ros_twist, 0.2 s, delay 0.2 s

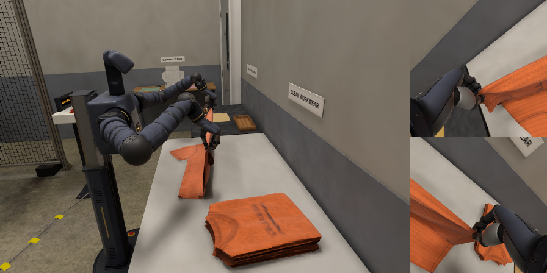R 468 -246 1066, -11 0 -99, 99 0 -11, 1, tips 15 34 125, 22 50 126, 5 51 126, -12 47 122, -28 49 109. L 521 375 1066, -11 0 -99, -99 0 11, 1, tips 16 -37 124, 20 -55 125, 5 -51 127, -12 -47 122, -27 -49 109. Base. Camera 415 -1249 1499, 3 93 -36, 100 -6 -5

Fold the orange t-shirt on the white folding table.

right_twist: {linear: {x: 0.045, y: 0.000, z: -0.046}, angular: {x: 0.00, y: 0.00, z: 0.00}}
right_gripper: {position: 0.000}
right_thumb: {thumb_x: 0.000, thumb_y: 0.000, thumb_z: 0.000}
right_index: {index_x: 0.000, index_y: 0.000, index_z: 0.000}
right_middle: {middle_x: 0.000, middle_y: 0.000, middle_z: 0.000}
right_ring: {ring_x: 0.000, ring_y: 0.000, ring_z: 0.000}
right_little: {little_x: 0.000, little_y: 0.000, little_z: 0.000}
left_twist: {linear: {x: 0.046, y: -0.002, z: -0.046}, angular: {x: 0.00, y: 0.00, z: 0.00}}
left_gripper: {position: 0.000}
left_thumb: {thumb_x: 0.000, thumb_y: 0.000, thumb_z: 0.000}
left_index: {index_x: 0.000, index_y: 0.000, index_z: 0.000}
left_middle: {middle_x: 0.000, middle_y: 0.000, middle_z: 0.000}
left_ring: {ring_x: 0.000, ring_y: 0.000, ring_z: 0.000}
left_little: {little_x: 0.000, little_y: 0.000, little_z: 0.000}
cmd_vel: {linear: {x: 0.000, y: 0.000}, angular: {z: 0.00}}
